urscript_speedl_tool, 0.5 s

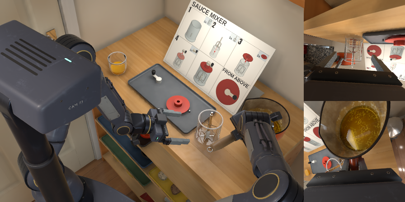R 302 939 659, 9 87 48, 46 39 -80, 21. L 108 979 710, 91 37 17, -19 0 98, 110. Base. Camera 1065, 0 76 65, 100 0 0

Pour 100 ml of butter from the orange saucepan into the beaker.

speedl(in_tool([-0.145, 0.006, -0.131, -0.05, 0.04, 0.07]), a=5) # right
rq_move(255) # right
speedl(in_tool([0.000, 0.000, 0.000, 0.00, 0.00, 0.00]), a=5) # left
rq_move(1) # left
set_base([0.000, 0.000, 0.000])
